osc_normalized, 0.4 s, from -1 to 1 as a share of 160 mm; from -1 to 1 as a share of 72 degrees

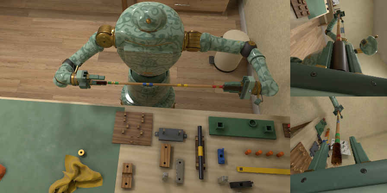R 423 -211 249, 0 100 2, 7 -2 100, 46. L 420 396 258, 1 -100 -2, -39 -3 92, 25. Base. Camera 1042 39 1295, -46 -3 -89, -7 100 0

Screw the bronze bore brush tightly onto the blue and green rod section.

[0.017, 0.005, -0.009, 0.000, 0.000, 0.007, 0.16, 0.000, 0.000, 0.000, -0.002, 0.003, -0.001, 1.00, 0.000, 0.000, 0.000]
